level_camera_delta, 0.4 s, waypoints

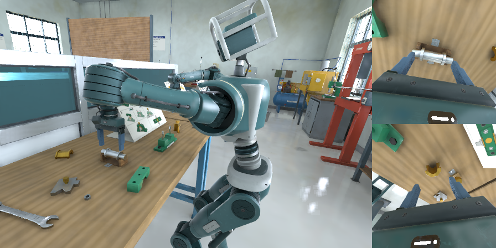R -39 277 1086, 12 99 10, -64 0 77, 73. L -290 329 670, 0 100 -2, -94 1 34, 91. Base. Camera 412, 2 31 95, 100 -6 0

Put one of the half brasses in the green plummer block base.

R485515485541499452503 L500500499500500500500 B500500500
